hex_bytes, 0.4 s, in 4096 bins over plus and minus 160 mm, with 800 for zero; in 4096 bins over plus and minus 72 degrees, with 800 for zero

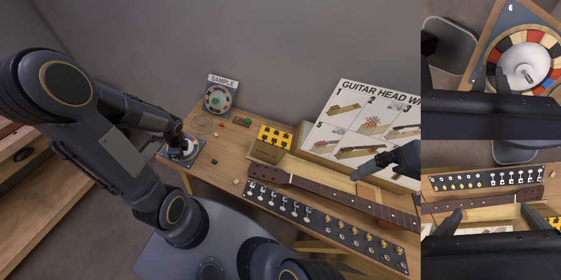R 382 326 103, 0 100 0, -90 0 44, 110. L -137 614 338, 0 100 0, 7 0 100, 17. Base. Camera 649, 0 82 57, 100 0 0

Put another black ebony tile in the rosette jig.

8008008008008008000008097FE835804802800BB1800800800
